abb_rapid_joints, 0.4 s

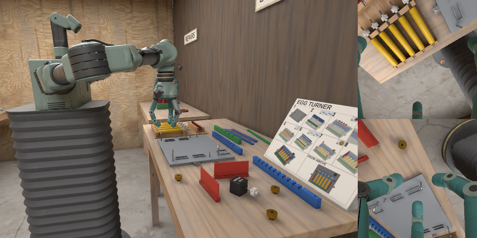R joints 103 60 -94 107 -121 116 62, 454 -334 206, 0 0 -100, -58 81 0, 48, tips 0 -32 147, 27 16 146, -27 16 146. L joints 114 37 -99 87 -112 119 -81, 524 224 294, 0 0 -100, 0 -100 0, 142, tips 0 82 147, 71 -41 147, -71 -41 147. Torso joints 410. Base. Camera 365 -1127 387, 16 96 -21, 99 -17 -2
T_ROB_R: MoveAbsJ [102.9,60.1,-94.2,106.6,-120.8,116.4,62.0], vmax, fine, tool0;
T_ROB_R: g_MoveTo 47.5;
T_ROB_R: Set_thumb [0.0,-31.7,146.7];
T_ROB_R: Set_index [27.5,16.1,146.4];
T_ROB_R: Set_middle [-27.4,16.1,146.4];
T_ROB_L: MoveAbsJ [113.6,36.8,-98.8,86.9,-111.9,119.2,-80.7], vmax, fine, tool0;
T_ROB_L: g_MoveTo 142.1;
T_ROB_L: Set_thumb [0.0,82.0,146.6];
T_ROB_L: Set_index [71.1,-41.0,146.5];
T_ROB_L: Set_middle [-71.1,-41.0,146.5];
Set_torso [409.8];
Set_base [0.0,0.0,0.0];

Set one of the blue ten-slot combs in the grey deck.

T_ROB_R: MoveAbsJ [102.9,59.8,-94.2,106.4,-120.8,116.5,62.0], vmax, fine, tool0;
T_ROB_R: g_MoveTo 48.0;
T_ROB_R: Set_thumb [0.0,-32.1,146.1];
T_ROB_R: Set_index [27.6,16.4,146.4];
T_ROB_R: Set_middle [-27.6,16.4,146.4];
T_ROB_L: MoveAbsJ [113.5,36.9,-98.8,86.7,-111.9,119.1,-80.9], vmax, fine, tool0;
Set_base [60.0,-68.9,9.3];
